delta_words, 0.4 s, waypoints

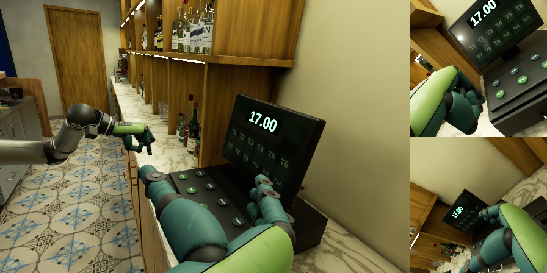R 12 115 173, -21 3 98, 96 21 21, 96, tips 15 -12 123, 21 106 124, 4 106 125, -13 107 122, -28 104 102. L -170 312 633, 40 90 18, -82 44 -36, 0, tips 21 -44 80, 17 -48 125, 6 -44 75, -10 -40 66, -22 -39 60. Camera 1476, 2 36 93, 100 -6 0

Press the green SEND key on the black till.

done
